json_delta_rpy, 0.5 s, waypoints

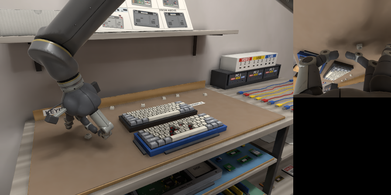R 652 61 48, -2 -32 -95, 100 1 -2, 17, tips 0 -21 158, 30 124 158, 0 19 160, -30 122 159. Base. Camera 203 349 352, 61 -71 -35, -76 -65 -2

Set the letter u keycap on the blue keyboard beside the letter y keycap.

{"arm": {"position": {"x": 60.0, "y": 5.1, "z": -5.4}, "rotation": {"roll": 18.5, "pitch": -1.0, "yaw": 11.3}, "thumb": {"thumb_x": 0.0, "thumb_y": -0.4, "thumb_z": 0.0}, "index": {"index_x": 0.0, "index_y": 0.2, "index_z": -0.1}, "middle": {"middle_x": 0.0, "middle_y": -0.2, "middle_z": -0.5}, "ring": {"ring_x": 0.0, "ring_y": 3.1, "ring_z": -3.1}}}
